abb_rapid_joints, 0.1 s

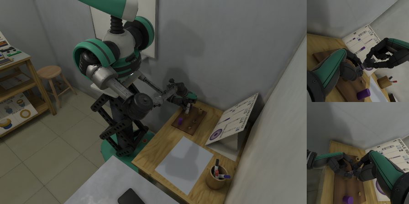R joints 67 11 -96 89 37 -46 43, 411 170 127, 4 6 -100, 60 79 7, 0, tips 17 36 124, 18 52 124, 7 44 70, -10 41 62, -21 40 56. L joints -22 5 0 88 -21 29 113, 413 171 82, 65 -76 0, -76 -65 1, 15, tips 15 -30 124, 24 -59 126, 7 -59 125, -10 -43 56, -22 -42 51. Torso joints 320. Base. Camera 588 -732 916, -33 68 -66, 89 45 1
T_ROB_R: MoveAbsJ [66.8,10.7,-96.5,89.5,37.0,-45.6,43.2], vmax, fine, tool0;
T_ROB_R: g_MoveTo 0.0;
T_ROB_R: Set_thumb [17.5,36.2,123.8];
T_ROB_R: Set_index [17.7,52.1,124.0];
T_ROB_R: Set_middle [6.9,44.3,69.6];
T_ROB_R: Set_ring [-9.6,41.0,62.3];
T_ROB_R: Set_little [-21.1,40.1,55.9];
T_ROB_L: MoveAbsJ [-22.0,4.9,0.0,87.8,-20.8,29.4,113.0], vmax, fine, tool0;
T_ROB_L: g_MoveTo 14.5;
T_ROB_L: Set_thumb [15.1,-29.9,124.4];
T_ROB_L: Set_index [23.6,-59.3,125.7];
T_ROB_L: Set_middle [6.9,-59.5,125.3];
T_ROB_L: Set_ring [-10.2,-42.7,56.1];
T_ROB_L: Set_little [-22.1,-42.1,51.0];
Set_torso [319.7];
Set_base [0.0,0.0,0.0];

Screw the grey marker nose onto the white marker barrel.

T_ROB_R: MoveAbsJ [66.8,10.8,-96.5,89.3,36.8,-45.5,43.2], vmax, fine, tool0;
T_ROB_R: g_MoveTo 5.8;
T_ROB_R: Set_thumb [16.5,28.8,124.2];
T_ROB_R: Set_index [15.7,60.6,125.5];
T_ROB_R: Set_middle [6.9,44.3,68.8];
T_ROB_R: Set_ring [-9.6,40.9,62.0];
T_ROB_R: Set_little [-21.4,40.2,55.5];
T_ROB_L: MoveAbsJ [-22.2,4.9,0.1,87.9,-20.7,29.5,113.0], vmax, fine, tool0;
T_ROB_L: g_MoveTo 0.1;
T_ROB_L: Set_thumb [16.7,-46.5,119.5];
T_ROB_L: Set_index [21.4,-47.6,121.5];
T_ROB_L: Set_middle [5.6,-52.0,122.2];
T_ROB_L: Set_ring [-10.6,-42.1,56.0];
T_ROB_L: Set_little [-21.8,-42.2,50.9];
Set_base [0.2,0.0,0.0];
